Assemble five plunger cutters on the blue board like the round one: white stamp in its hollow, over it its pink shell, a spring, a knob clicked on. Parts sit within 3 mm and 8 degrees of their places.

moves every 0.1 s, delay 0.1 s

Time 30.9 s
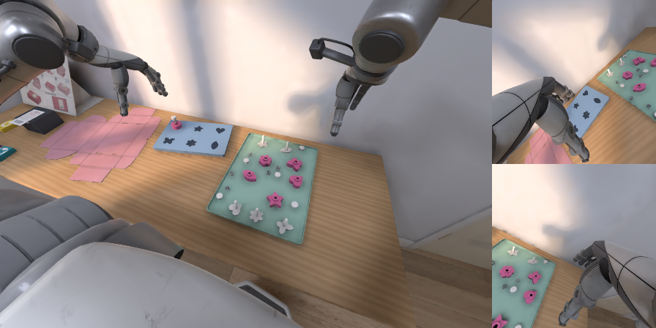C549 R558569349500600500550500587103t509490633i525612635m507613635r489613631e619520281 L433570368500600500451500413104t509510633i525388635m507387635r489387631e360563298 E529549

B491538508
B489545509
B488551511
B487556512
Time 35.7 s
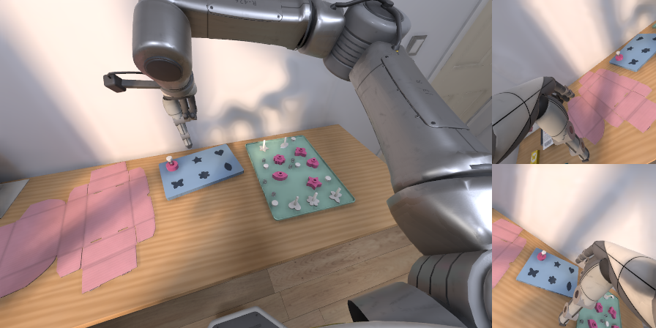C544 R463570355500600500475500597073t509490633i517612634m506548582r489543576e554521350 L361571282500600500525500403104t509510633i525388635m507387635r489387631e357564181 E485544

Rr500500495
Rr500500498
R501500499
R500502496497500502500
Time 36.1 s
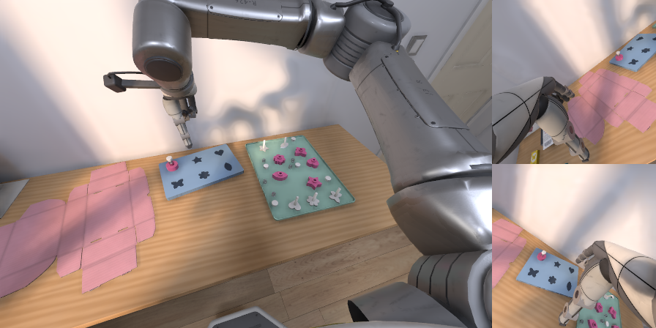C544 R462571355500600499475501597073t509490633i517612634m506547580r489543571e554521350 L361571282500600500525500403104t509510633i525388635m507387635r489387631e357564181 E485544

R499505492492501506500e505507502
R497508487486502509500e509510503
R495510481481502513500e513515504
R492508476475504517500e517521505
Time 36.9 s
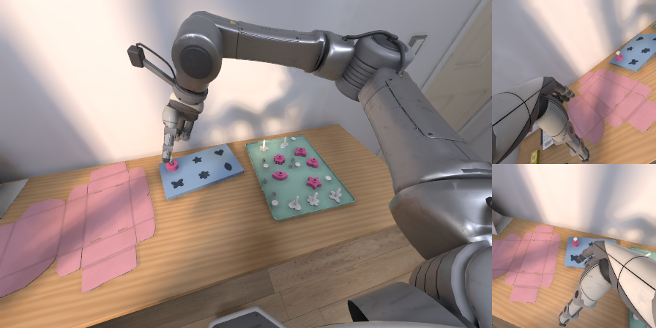C544 R453569336449562440478557579073t509490633i517612634m506547580r489543571e568536352 L361571282500600500525500403104t509510633i525388635m507387635r489387631e357563181 E485544

R493460498448524531500e537540498
R498450518443529532500e540543495
R508447542439533532500e541544491
R522450569436537532500e544544486
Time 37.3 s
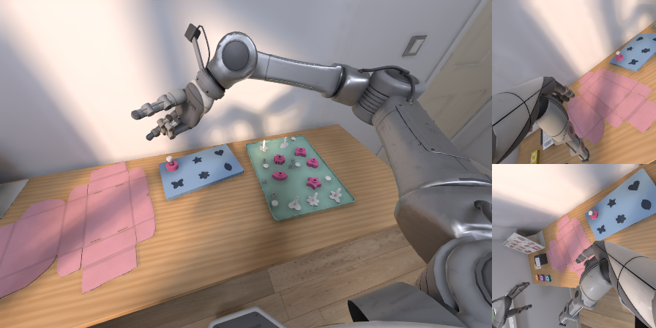C544 R450550343416492447470589534073t509490633i517612634m506547580r489543571e584552350 L360571282500600500525500403104t509510633i525388635m507387635r489387631e357564180 E485544

R539462595434540531500e545541482
R558482615432544530500e545540478
R579509626431547529500e544538474
R597535625432548529500
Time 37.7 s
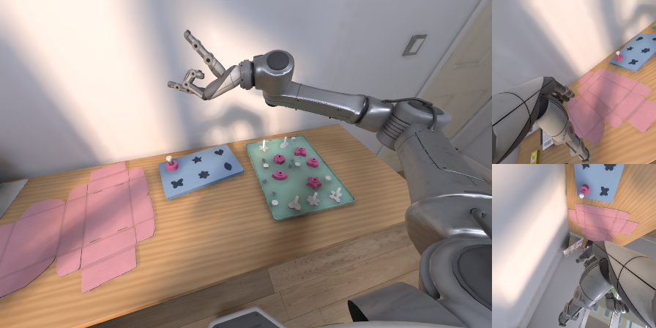C544 R477541398431447549431568476073t509490633i517612634m506547580r489543571e602566342 L360571282500600500525500403104t509510633i525388635m507387635r489387631e357564180 E485544

R601550615432547530500
R589548601433545535500e507522491
R570544584436543540500e488520503
R554552563438540541500
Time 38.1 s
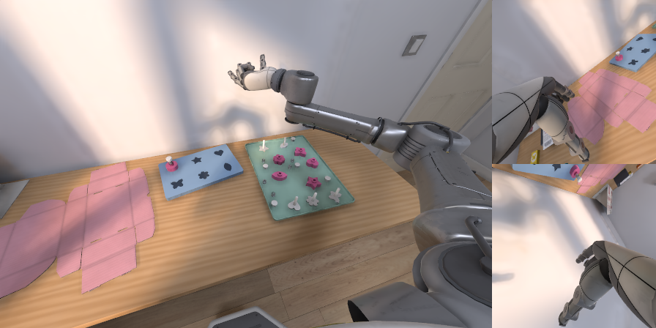C544 R514563440495506600400504495073t509490633i517612634m506547580r489543571e607574337 L360571282500600500525500403104t509510633i525388635m507387635r489387631e357564180 E485544

R544557542441538540500
R534561521445535536500
R524560505449533531500
R514556492453529527500
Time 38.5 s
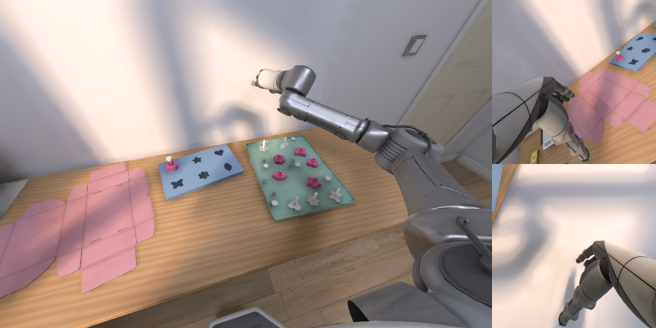C544 R527589447515570570415474545073t509490633i517612634m506547580r489543571e600579340 L360571282500600500525500403104t509510633i525388635m507387635r489387631e357564180 E485544

R506549484458525522500
R501540479463522518500
R497530479469518513500
R496522480476513510500
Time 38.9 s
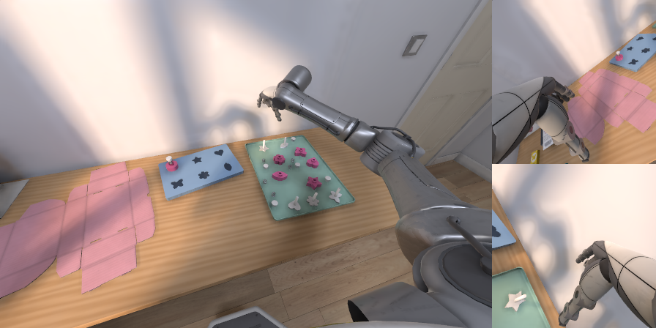C544 R527609437505599514443491582073t509490633i517612634m506547580r489543571e594581342 L360571282500600500525500403104t509510633i525388635m507387635r489387631e357564180 E485544

R497515484482509507500
R498509489488506504500
R500503495
R501500498499501500500
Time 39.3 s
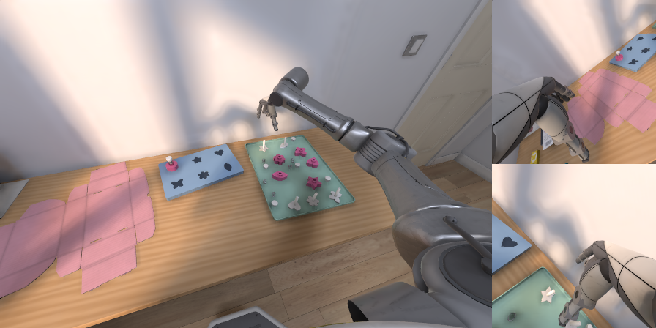C544 R525613432500600500449500586073t509490633i517612634m506547580r489543571e591582343 L360571282500600500525500403104t509510633i525388635m507387635r489387631e357564180 E485544

hold
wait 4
R502498499
hold
hold
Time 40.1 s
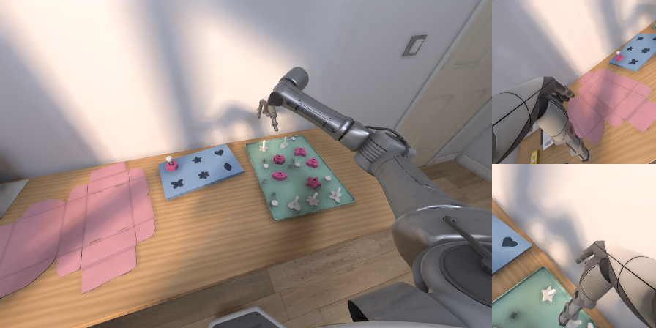C544 R526612432500600500450500586073t509490633i517612634m506547580r489543571e592582343 L360571282500600500525500403104t509510633i525388635m507387635r489387631e357564180 E485544

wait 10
R501509499t500503501i499495502
R501519499t501506501i499490502
R501532499t502509501i500487501
R501538500t501510500i500489500
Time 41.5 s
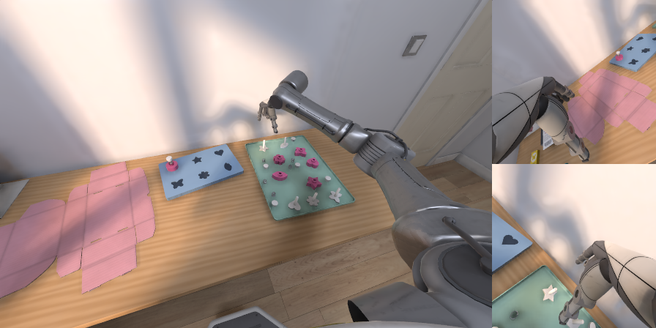C544 R526618432500600500450500586064t509495634i516604636m506547580r489543571e591586342 L360571282500600500525500403104t509510633i525388635m507387635r489387631e357564180 E485544

R501539499t501509500i500491498
R501531499t502509498i500491494
R501522498t502509495i500491492e498509497
R501514499t502510492i500491490e498504499
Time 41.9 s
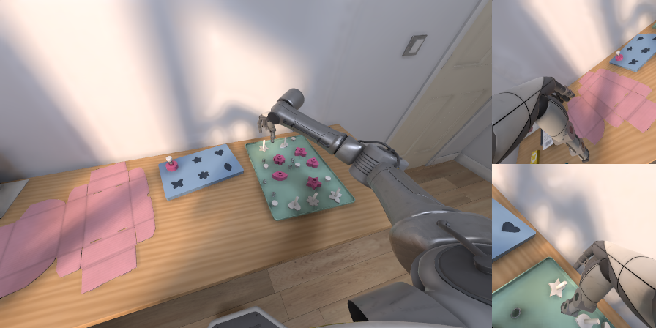C544 R526633432500600500450500586044t512507633i516589632m506547580r489543571e590592339 L360571282500600500525500403104t509510633i525388635m507387635r489387631e357564180 E485544

R502507499t503510490i501491494
Rt502510493i501491497
Rt502509496i501490499
Rt501507499i500494500
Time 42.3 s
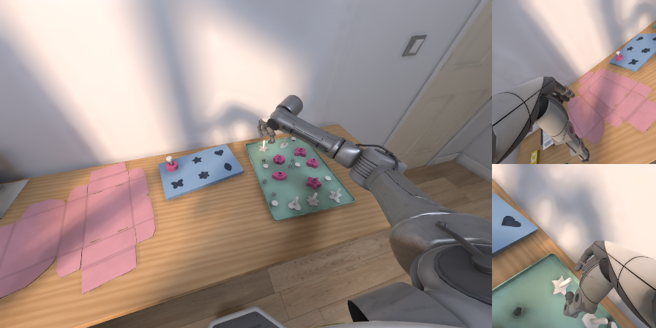C544 R526636432500600500450500586023t515522622i517576624m506547580r489543571e590593339 L360571282500600500525500403104t509510633i525388635m507387635r489387631e357564180 E485544

Rt501505500i501496500
Rt500504500i500498500
Rt500501500i500499499
Rt500502499i501493498m500500499r500500499
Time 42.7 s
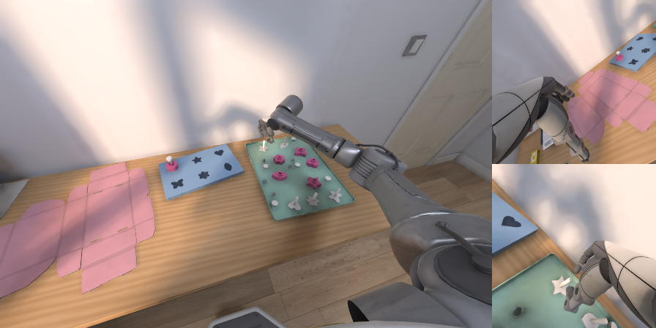C544 R526636432500600500450500586016t516527622i518573624m506547580r489543571e590593339 L360571282500600500525500403104t509510633i525388635m507387635r489387631e357564180 E485544

Rt500501500i500499500m501500500r501500500
Rt500504500i500498500r500500499
Rt500502500i499503501m500500501r500500501
Rt500501500
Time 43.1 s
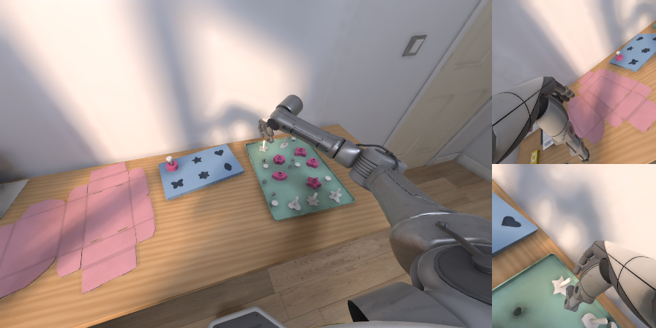C544 R526636432500600500450500586013t516530622i518571623m507547580r489543571e590593339 L360571282500600500525500403104t509510633i525388635m507387635r489387631e357564180 E485544

hold
hold
R500508500t500503500i500496500
R500517501t501505500i501495500
R500521500i501495500
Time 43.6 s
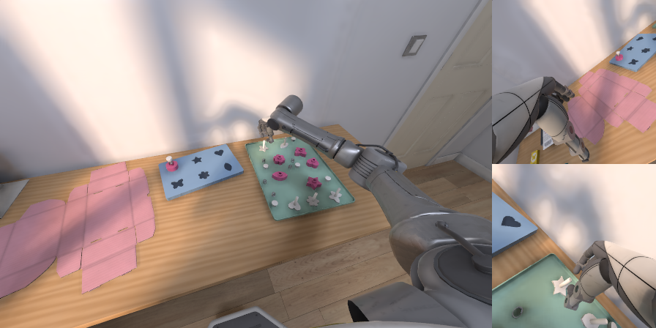C544 R526638432500600500450500586011t516531622i518570624m507547580r489543572e589594339 L360571282500600500525500403104t509510633i525388635m507387635r489387631e357564180 E485544

R501517500t501505500i501495500
R501512499t501505500i501495500
R501507499i500495500
Rt501504500i500495500
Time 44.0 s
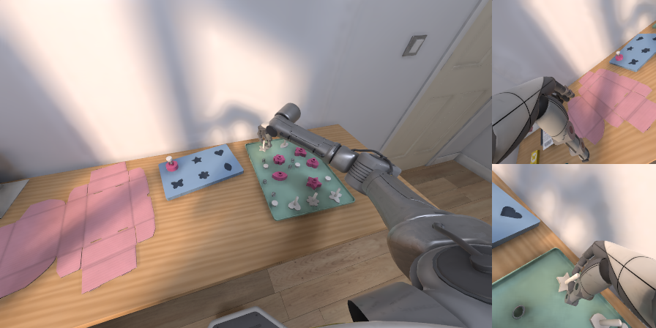C544 R526645433500600500450500586001t518538622i519563624m507547580r489543572e588597338 L360571282500600500525500403104t509510633i525388635m507387635r489387631e357564180 E485544

Rt501504500i500495500
Rt500501500i500498499r500500499
Rt500503498i501496497m500501498r500500497
Rt500504498i501495497m500500496
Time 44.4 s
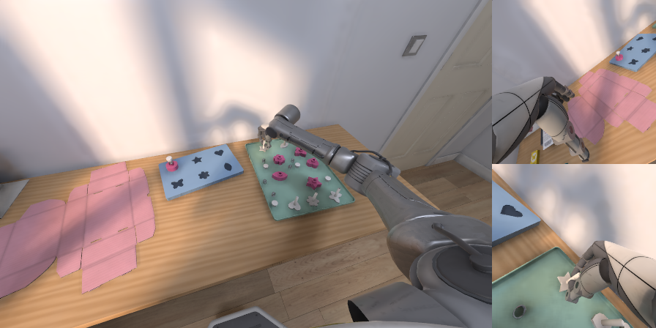C544 R526645433500600500450500586000t518539622i519562624m507547580r489543571e588597338 L360571282500600500525500403104t509510633i525388635m507387635r489387631e357564180 E485544

Rt500505498r500500497
Rt500505499m500500497r500500497
Rt500505499m500500497r500500497
R500497499t500505499i501495498m500500497r500500497
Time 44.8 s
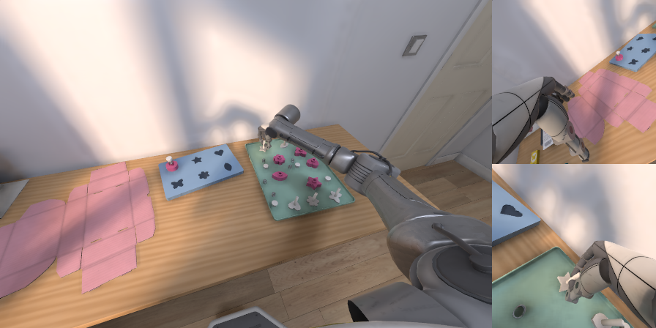C544 R526645433500600500450500586000t518539622i519561624m507547576r489544567e588597338 L360571282500600500525500403104t509510633i525388635m507387635r489387631e357564180 E485544

R498487498500501500500t500504499m500500497r500500497
R493476497500502500500m500500497r500501497
R481471493500504501500
R466473489500506501500t500505499m500501498r500501499
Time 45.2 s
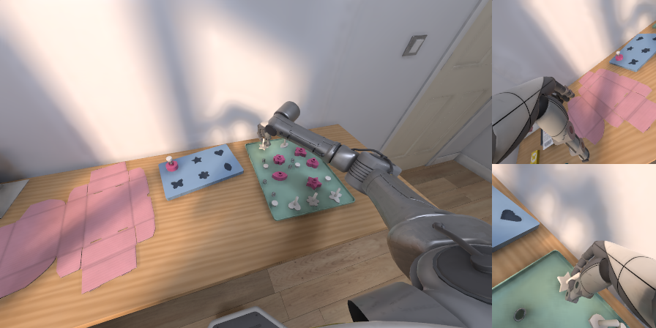C544 R523639432500600500452500587000t518539622i519561624m507547572r489544563e588595339 L360571282500600500525500403104t509510633i525388635m507387635r489387631e357564180 E485544

R452478485500507500500m500501498r500501499
R443484482500508500500
R439490480500508500500e458503509
R437494479500508500500e454502508
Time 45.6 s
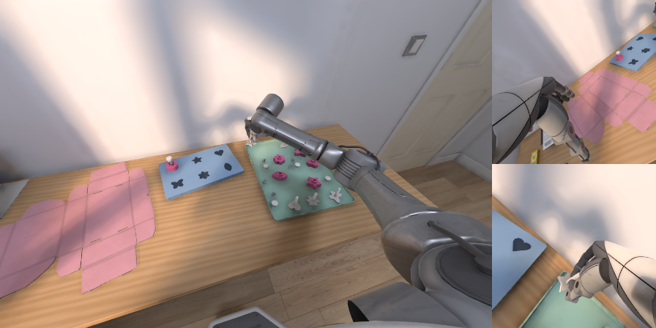C544 R499631425500600500463500593000t518540622i519561624m507548570r489545562e574596342 L360571282500600500525500403104t509510633i525388635m507387635r489387631e357564180 E485544

R437497479500509500500
R437499479500509500500
R437500479500508500500
R439502480500508500500
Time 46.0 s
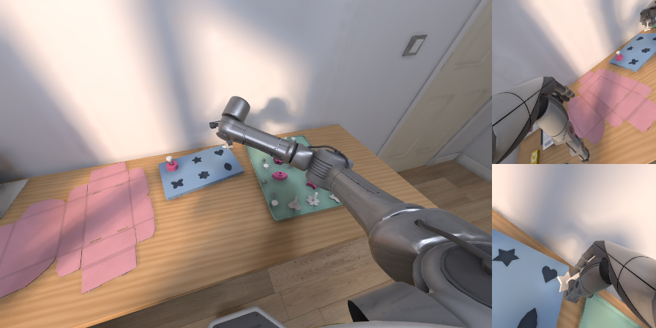C544 R476630417500600500473500596000t518540622i519561624m507548570r489545562e553597344 L360571282500600500525500403104t509510633i525388635m507387635r489387631e357564180 E485544

R444505481500508500500
R450506483501507500500e450495493
R461510486501506500500e460495492
R473513490501504500500
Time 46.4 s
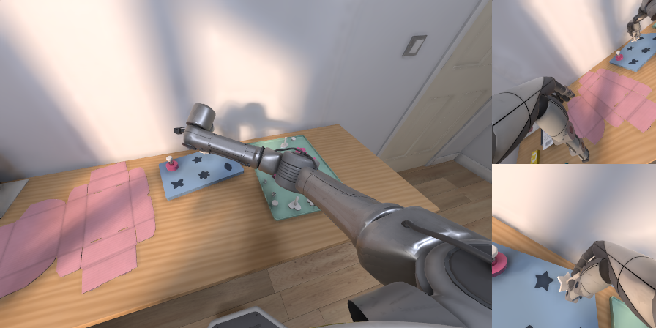C544 R453632410500600500484500599000t518540622i519561624m507548570r489545562e533596341 L361571282500600500525500403104t509510633i525388635m507387635r489387631e358564181 E485544

R486514494500502500500
R496512497
R501507499
hold
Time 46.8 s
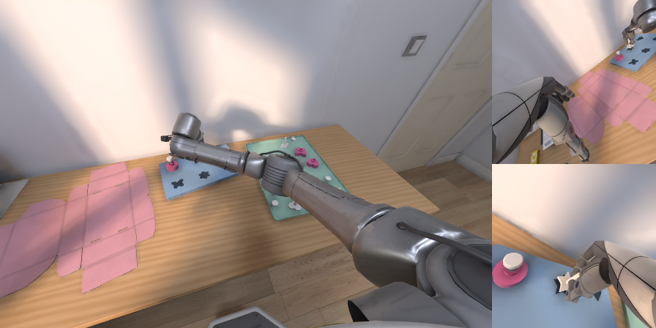C544 R447638408501600500487500599000t518540622i519561624m507548570r489545562e528597339 L361571282500600500525500403104t509510633i525388635m507387635r489387631e358564181 E485544

hold
hold
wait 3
R501502499501500501500
R501504499502500501500
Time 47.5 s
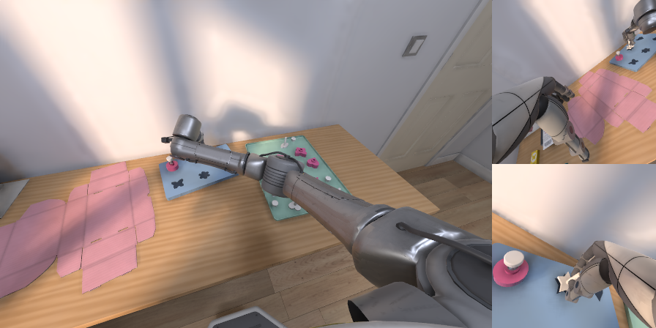C544 R447639409500600500487500599000t518540622i519561624m507548570r489545562e528597338 L361571282500600500525500403104t509510633i525388635m507387635r489387631e358564180 E485544

R501505500
R501504500501500500500
R501504499
R501503499
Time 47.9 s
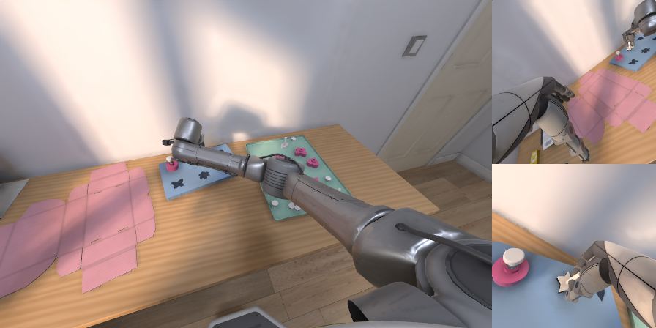C544 R447641409500600502487498599000t518540622i519561624m507548570r489545562e529599338 L361571282500600500525500403104t509510633i525388635m507387635r489387631e358564180 E485544

hold
R501501499
hold
hold
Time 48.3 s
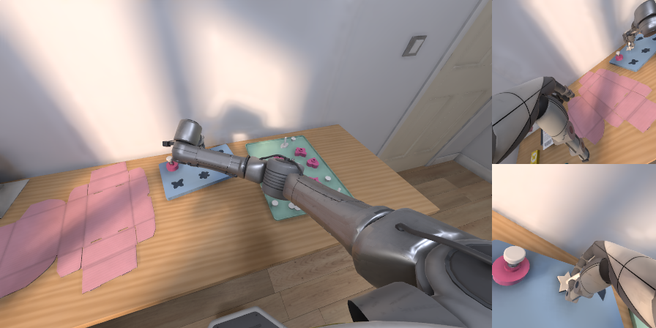C544 R447642409500600502487498599000t518540622i519561624m507548570r489545562e528599338 L361571282500600500525500403104t509510633i525388635m507387635r489387631e357564181 E485544

hold
hold
hold
R501498499
R501495499
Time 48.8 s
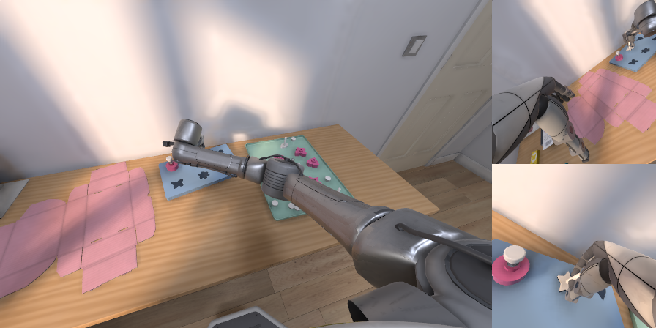C544 R447642409500600502487498599000t518540622i519561624m507548570r489545562e528599338 L361571282500600500525500403104t509510633i525388635m507387635r489387631e358564181 E485544

R502494500
R502495500
R501497499
hold
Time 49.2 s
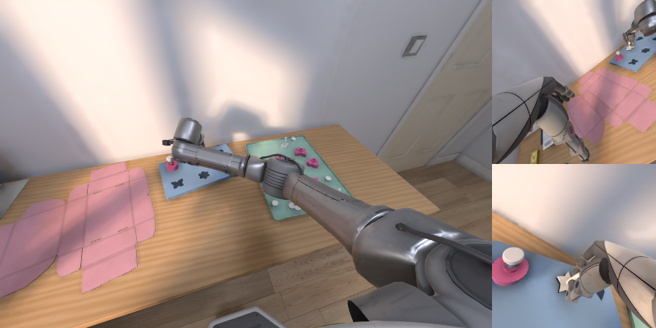C544 R447640409500600502487498599000t518540622i519561624m507548570r489545562e529598338 L361571282500600500525500403104t509510633i525388635m507387635r489387631e358564181 E485544

hold
hold
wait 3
R501500499500500499500
R501501499
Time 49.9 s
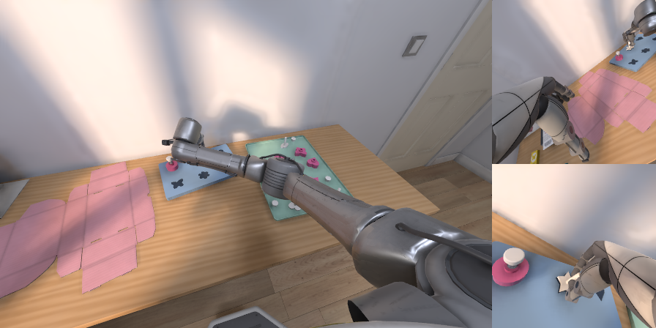C544 R447641409501600502487498599000t518540622i519561624m507548570r489545562e528598338 L361571282500600500525500403104t509510633i525388635m507387635r489387631e358564181 E485544

R500502499500500499500t501505498i500496499
R501502499
R501502499
hold
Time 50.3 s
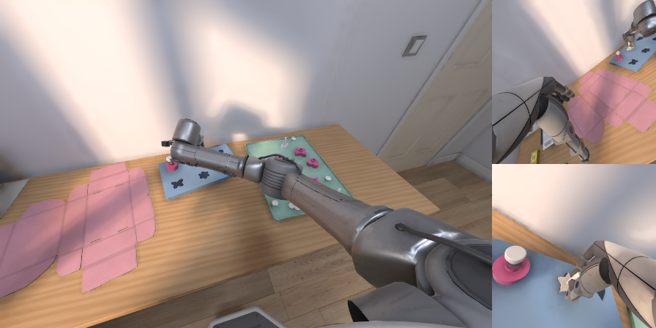C544 R447642409501600502487498599000t518540622i519562625m507548570r489545562e528598338 L361571282500600500525500403104t509510633i525388635m507387635r489387631e358564181 E485544

hold
hold
hold
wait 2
R502498500
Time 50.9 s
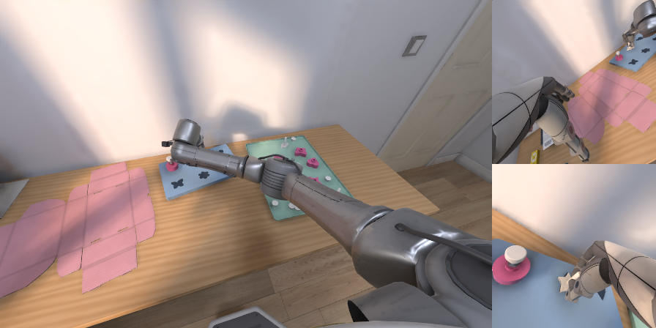C544 R447642409501600502487498599000t518540622i519562625m507548570r489545562e527598338 L361571282500600500525500403104t509510633i525388635m507387635r489387631e358564181 E485544

R502495500
R501494499
R501495499i501495497
hold
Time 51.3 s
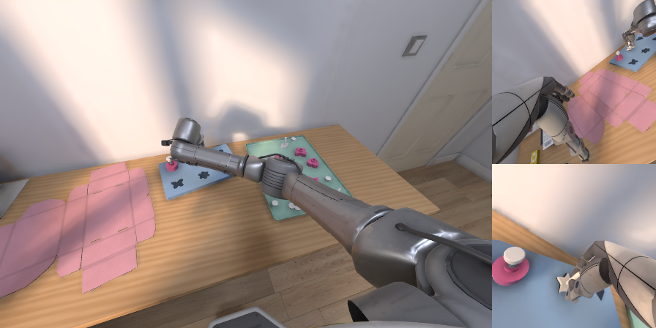C544 R447640409501600502487498599000t518540622i519562625m507548570r489545562e528598338 L361571282500600500525500403104t509510633i525388635m507387635r489387631e358564180 E485544

hold
R501498499
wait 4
R501501500502497501500
R500503500504495502500
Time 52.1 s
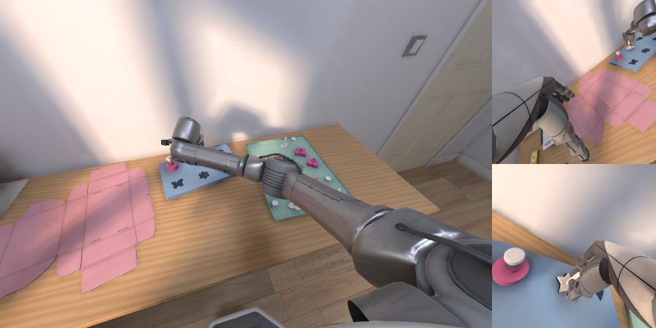C544 R447640409501600502486498599000t518540622i519562624m507548570r489545562e528598338 L361571282500600500525500403104t509510633i525388635m507387635r489387631e358564181 E485544

R501504499503496502500
R501503499
R501502499
hold
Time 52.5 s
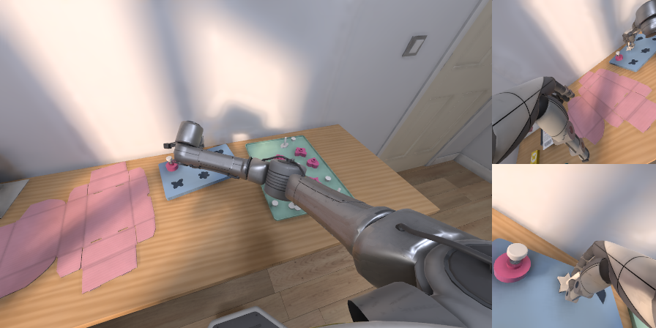C544 R447642409499600505482495598000t518540622i519562624m507548570r489545562e530600338 L361571282500600500525500403104t509510633i525388635m507387635r489387631e357564180 E485544

hold
hold
hold
hold
hold
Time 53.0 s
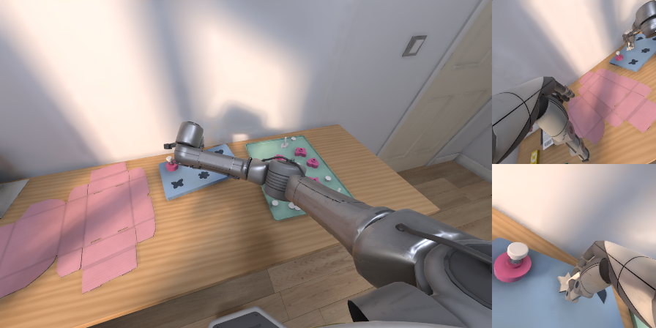C544 R447642409499600505482495598000t518540622i519562624m507548570r489545562e530600338 L361571282500600500525500403104t509510633i525388635m507387635r489387631e358564181 E485544

R501500499t500502499i501497499
Rt500499500i500499500
Ri500501500
R501499499
R501498500t500499500i500501500
Ri500502500
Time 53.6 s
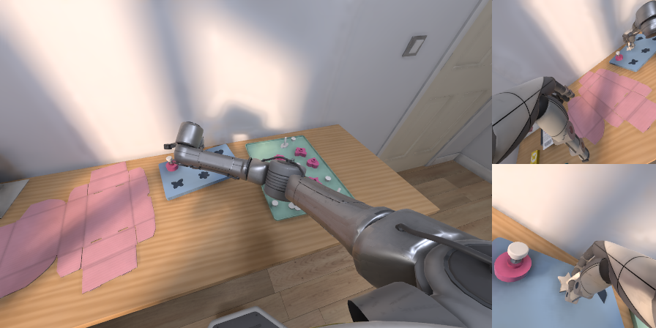C544 R447642409499600505482495598001t518538622i519563624m507548570r489545562e530600338 L361571282500600500525500403104t509510633i525388635m507387635r489387631e358564181 E485544

R501496499t499495500i499506500m500500501
R501493499t499492500i499508499m500499505r500499504
R502483499m500499507r500499506
R505474500m500500507r500499506
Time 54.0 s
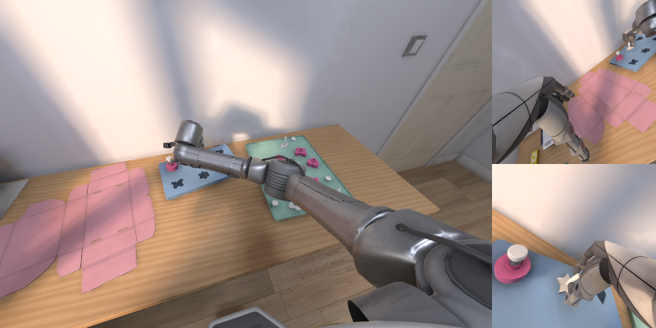C544 R447639409499600505482495598011t517531622i518571623m507547574r489544566e530599338 L361571282500600500525500403104t509510633i525388635m507387635r489387631e358564180 E485544

R518470504500501500500m500500505r500499505e514489511
R535473509500502500500m500500503e528491513
R551479514499502500500m500500502r500500502
R560486517499503500500
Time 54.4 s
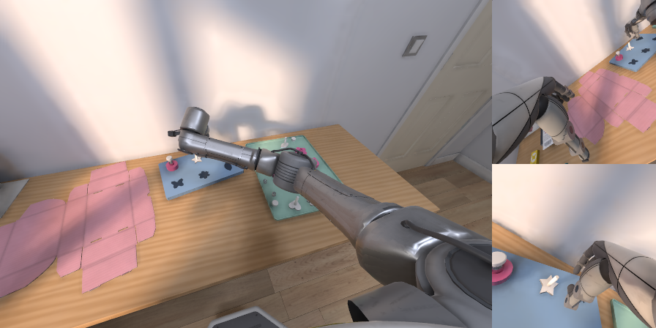C544 R459628412499600506484494599013t516530622i518572623m507547579r489543571e542596343 L361571282500600500525500403104t509510633i525388635m507387635r489387631e358564181 E485544

R564493518498503500500
R566496518498503500500
R566498518499503500500e546500500
R566499517499503500500e545498499
